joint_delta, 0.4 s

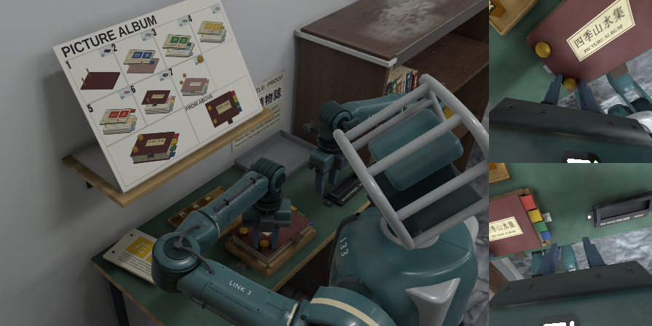R joints 111 73 -89 135 -71 100 -106, 297 -265 119, 0 0 -100, -17 -98 0, 46. L joints 100 10 -90 105 100 -90 -142, 345 -38 76, 0 1 -100, -85 -53 0, 32. Torso joints 255. Base. Camera -76 708 970, 43 -67 -61, -84 -54 0

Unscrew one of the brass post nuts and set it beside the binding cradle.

L486500512499489489333500 B500500500
